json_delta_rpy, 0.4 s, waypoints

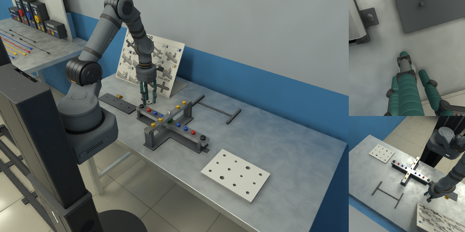R 503 129 18, 0 0 -100, -50 86 0, 45. Base. Camera -274 -706 777, 61 51 -61, 64 -77 -1

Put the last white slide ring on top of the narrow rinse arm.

{"arm": {"position": {"x": 0.2, "y": 0.0, "z": -4.8}, "rotation": {"roll": 0.0, "pitch": -0.1, "yaw": 0.0}}, "base": {"forward": 0.0, "left": -0.2, "turn_left": 0.0}}
